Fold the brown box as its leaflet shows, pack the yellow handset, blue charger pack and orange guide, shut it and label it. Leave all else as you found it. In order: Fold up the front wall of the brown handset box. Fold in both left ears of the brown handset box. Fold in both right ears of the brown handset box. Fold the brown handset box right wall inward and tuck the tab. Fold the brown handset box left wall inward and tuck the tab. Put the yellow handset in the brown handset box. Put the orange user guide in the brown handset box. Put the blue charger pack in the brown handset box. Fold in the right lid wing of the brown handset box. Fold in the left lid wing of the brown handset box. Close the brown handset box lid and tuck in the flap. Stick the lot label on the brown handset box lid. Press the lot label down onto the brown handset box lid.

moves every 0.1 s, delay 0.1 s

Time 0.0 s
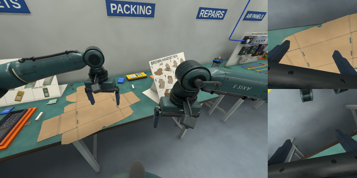C535 R537579300501600500400501502110e609535288 L467575327500600499400500504110e399530297

hold
R500497500 L500497500
R500491500e500491500 L500491500e500491500
R500482500e500482500 L500482500e500482500
R500476500e500476500 L500476500e500476500
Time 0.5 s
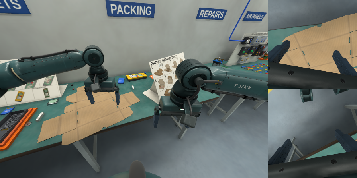C535 R537578300501600500400501502110e609536288 L467575327500600499400500504110e399531297

R500474500e500476500 L500474500e500476500
R500474500e500476500 L500474500e501476500
R500478500e500478500 L500477500e500479500
R500483500e500481500 L500484500e500481500
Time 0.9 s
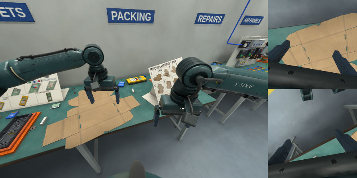C535 R537577300501600500400501502110e609534288 L467573327500600499400500504110e399529297

R500491500e500487500 L500491500e499486500
hold
hold
hold
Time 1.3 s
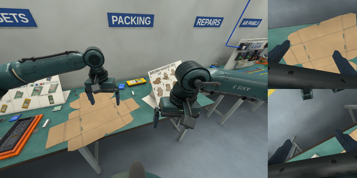C535 R537580300501600500400501502110e609535288 L467576327500600499400500504110e399530297

hold
hold
B501502506
B502507519
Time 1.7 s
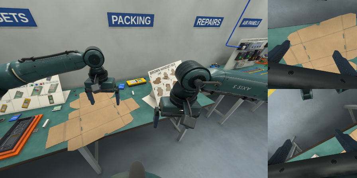C535 R536579300500600500400500502110e609535288 L467575327500600499400500504110e399530297

B503513535
B504518550
B504522562
B505525569
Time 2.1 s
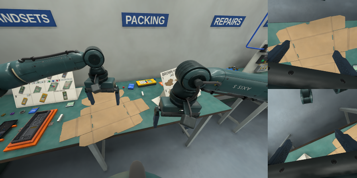C535 R536579300500600500400500502110e609535288 L467575327500600499400500504110e399530297

B505526571
B505524567
B504521561
B503517548
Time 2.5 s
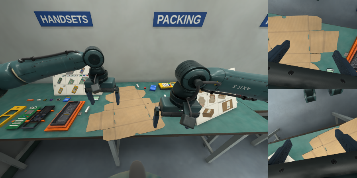C535 R537579300501600500400501502110e612535285 L467575327500600499400500504110e402530298

B502512533
B501505516
hold
hold
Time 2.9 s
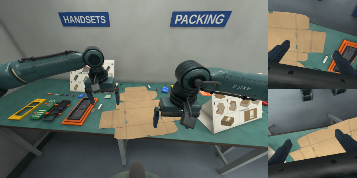C535 R537579300501600500400501502110e609535288 L467575327500600499400500504110e399530297

hold
hold
hold
hold
L509505509500513500500
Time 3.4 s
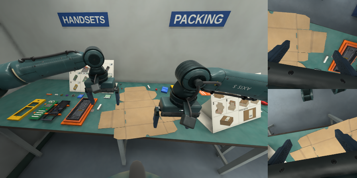C535 R537579300501600500400501502110e609535288 L467575327500600499400500504110e399530297

L518511518500526500500
L523514523500532500500
L522513523500532500500
L522512523501532500500
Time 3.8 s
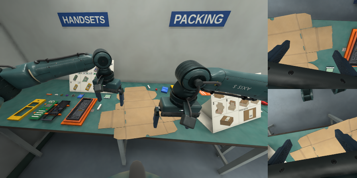C535 R537579300501600500400501502110e609535288 L473579333500600499405501533110e405532301

L522513522501532500500
L522513522501533500500e526503511
L522513522500533500500
L522512523500532500500
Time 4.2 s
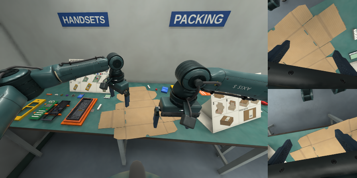C535 R537579300501600500400501502110e609535288 L484585344500600499435501576110e419535308

L523513522501532500500
L522513522501532500500
L520512521501531500500
L513508513500520500500
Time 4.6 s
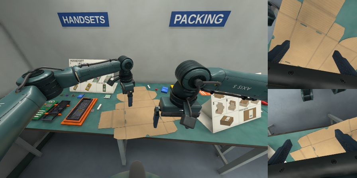C535 R537579300501600500400501502110e609535288 L492590352500600500470500596110e429538310

hold
hold
hold
hold
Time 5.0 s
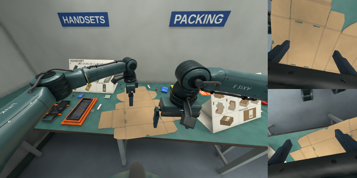C535 R537579300501600500400501502110e609535288 L495592355500600499488501599110e434539311

R499500500
R497501498499501502500
R493502496497503504500
R490502495496504506500e502502499
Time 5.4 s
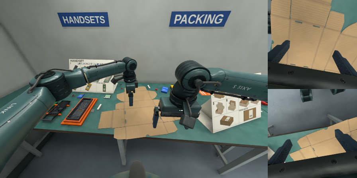C535 R535580299498600498400498504110e609536288 L495592355500600500487500599110e434539311

R487502494494505508500e502500498
R483502492493507510500e502501498
R479501490491510512500e505503497
R476499489489512514500e504504497
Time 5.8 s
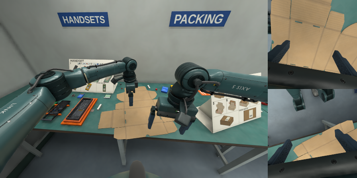C535 R528580296483598489402485515110e610536288 L495591355500600500487500599110e434539311

R473497489488513516500e505505496
R471494490486515517500e505506496
R469491492484518519500e504506495
R467486495482520520500e506504494
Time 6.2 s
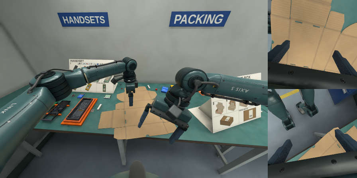C535 R518579292461589478412470537110e611538286 L495592355500600500487500599110e434539311

R467482499480522520500e507506494
R467477504478524521500e506507494
R469473510475526522500e506508495
R472470518473528522500e506508494
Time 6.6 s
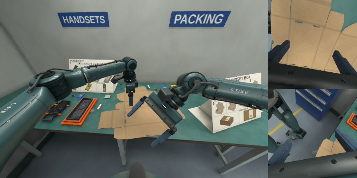C535 R504571292429565474441465572110e614540284 L495591355500600500487500599110e434539311

R476467527472529522500e506508494
R481464535470530524500e505509494
R487463543469531525500e504507495
R495465552468531525500e503509496
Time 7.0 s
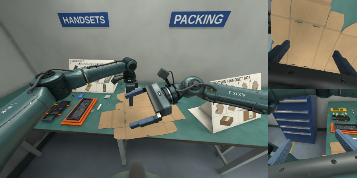C535 R494557304405529490486490599110e616544282 L495592355500600500487500599110e434539311

R503469561466533525500e502510497
R514477566466534524500e502508497
R524490568465535523500 L500501500
R532502569464535521500
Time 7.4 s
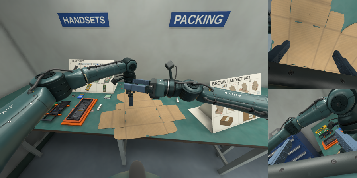C535 R497545330405499531528541587110e617546281 L495592355500600500487500599110e434539311

R536512563463534520500
R537522555462533518500e496507503
R533530543462531516500e494506506
R526535530462528514500e492503509
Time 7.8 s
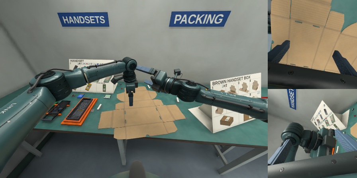C535 R512552355431505572541585533110e617549281 L495591355500600500487500599110e434539311

R520538517463526511500e490502511
R515541505463523508500e488503512
R512544493464520505500
R510544484465518502500
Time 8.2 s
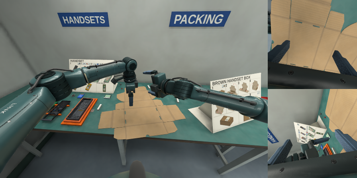C535 R520568361456539581528591471110e613551285 L495592355500600500487500599110e434539311

R509541476467516500500
R507537469468514498500e490502509
R507532465470511496500
R506527462471509494500
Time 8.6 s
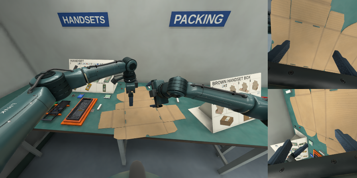C535 R524585350473574562517566427110e608551289 L495592355500600500487500599110e434539311

R507521461474508493500
R506516461476506493500
R507512464478504493500e491503506
R506507467481503493500
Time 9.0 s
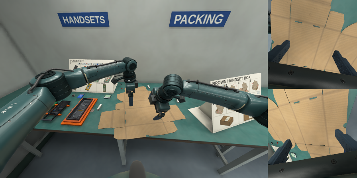C535 R527593334486594533513534407110e605550292 L495592355500600500487500599110e434539311

R506505470484502493500
R505502475486501494500
R505501479489501495500
R504500484492500496500
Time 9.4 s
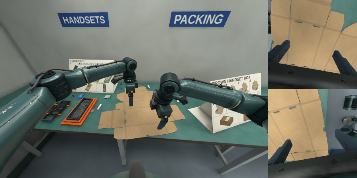C535 R529595321497600509512510401110e602551294 L495592355500600500487500599110e434539311

R503499489494500497500
R502499494
R500500498
R500500499499500500500
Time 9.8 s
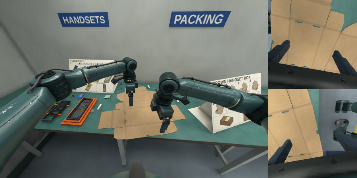C535 R530594318500600504512504401110e601550294 L495592355500600500487500599110e434539311

hold
hold
R501513497500499500460 L505521502
R501526494499499500460 L509542504
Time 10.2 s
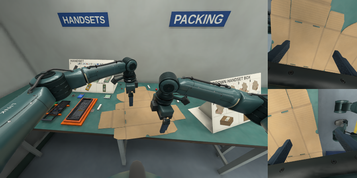C535 R530596318500600503513503401110e602551294 L496594356500600500487500599110e435541311

R502534492497499500460 L512554504e514524500
R502533492497500499460 L511551504
R502532492498500499460 L508545502
R502530492498499500460 L504537501501501500500
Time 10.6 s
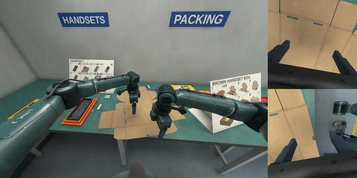C535 R531608314500600500513500401079e602556293 L500614357500600499487501599110e440548311

R502527494498499500460 L502529501
R501523496499500500465 L500523501
R500520499 L500517500
R500519499 L500513500
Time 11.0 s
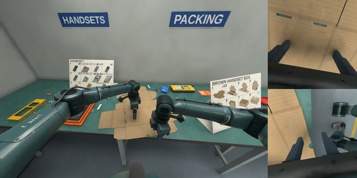C535 R531620312500600498514498401038e603563290 L501625357500600500488500599110e443556310

R500516501 L500511499
R500512501
R500509501
R500508501
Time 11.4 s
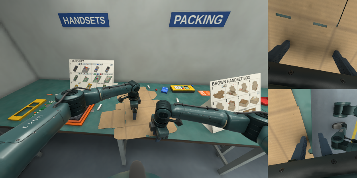C535 R531625312500600498514498401030e602565290 L501625358500600500488500599110e443557311

hold
hold
R500502499
R499499496 L500510499
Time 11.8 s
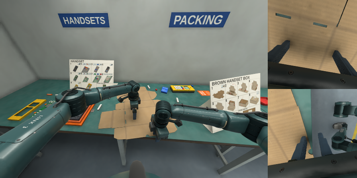C535 R531625313500600499514499401031e602565290 L501625358500600500488500599110e443557311

R500498490 L499511498
R501499487 L499512498
R502501491 L499513497
R500503498 L498514497
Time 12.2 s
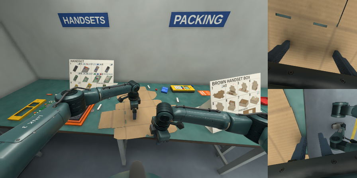C535 R532625308500600498514498401030e603566289 L501625358501600500488500599110e443557311

R499503503
R499502505
R499500506
R499500507
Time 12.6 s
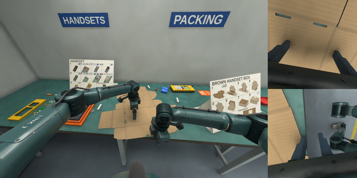C535 R531626309500600497514497401030e603566289 L501625357501600500488500599110e443557311

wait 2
L499514496
hold
R499498506
R499491507504500500500
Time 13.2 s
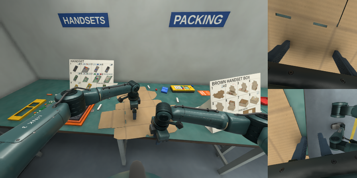C535 R531626309500600497514497401029e602566290 L501625358501600500488500599110e443557311

R499482509508500501500
R498477514514500502500
R498477518519500503500
R497478524524500504500
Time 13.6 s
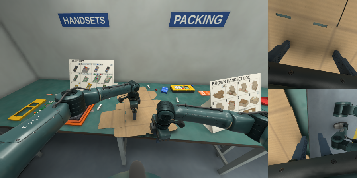C535 R531619311499600508514508401028e605563289 L501625358501600500488500599110e443557311

R496482529526500504500
R496487533527500504500
R496493534525500504500
R496494530519500503500
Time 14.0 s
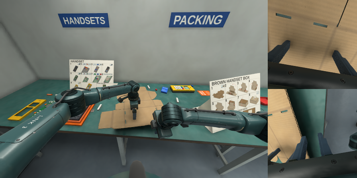C535 R530612319495592538513538409030e607562288 L501625358501600500488500599109e443557311

R497491526512500502500 L498514497
R497487524507500501500
R497486522e496490507
R497493518500500500500
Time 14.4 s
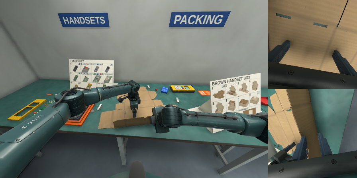C535 R528607331492583555512556418030e606561289 L501625357501600500488500599109e443557311

R498500516498500500500
R499507511492500502500
R500513506486500504492
R500517502482499505500
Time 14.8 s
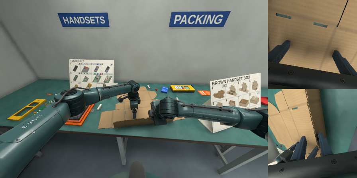C535 R528607336492586551512552415031e605559290 L501625357501600500488500599109e443556311

R500518499480498505486
R500517499480498505500
R500516499479497506493
R500515499477496507500
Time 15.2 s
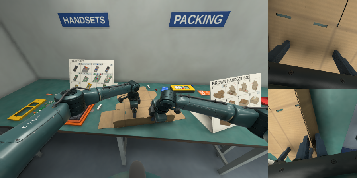C535 R528613335485595526510528405017e604560290 L501625357501600500488500599109e443557311

R501511500478496508490
R500507501485497506500
hold
R501504501
